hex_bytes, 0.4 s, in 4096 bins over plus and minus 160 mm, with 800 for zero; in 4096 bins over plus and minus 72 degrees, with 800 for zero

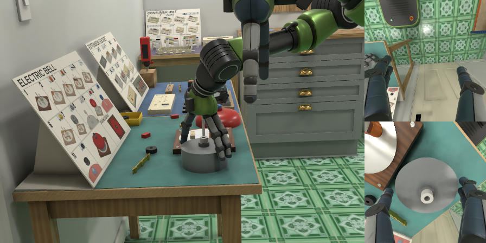R 30 387 1022, 0 100 0, 66 0 -75, 126, tips 0 -76 145, 12 74 146, -12 75 146. L 99 140 636, 0 100 0, -22 0 -98, 126, tips 0 75 145, 12 -74 147, -12 -74 147. Base. Camera 1255, -2 30 95, 100 6 0

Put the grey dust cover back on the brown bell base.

80080080080080080014E80089B7F98007768008007757FD800800800800800800000800800800800800800800800800800800800
